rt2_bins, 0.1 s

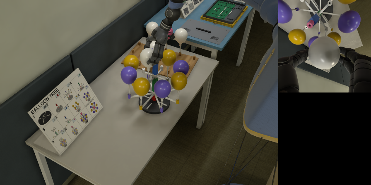R 711 -157 1154, 36 26 -89, -62 78 -3, 86, tips 0 -57 176, 15 52 178, -15 50 178. Base. Camera 217 1142 2138, 29 -69 -67, -92 -39 -1

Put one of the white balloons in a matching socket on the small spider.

0 128 128 126 128 128 128 137 128 128 128 128 128 128 128 128 128 128 128 128
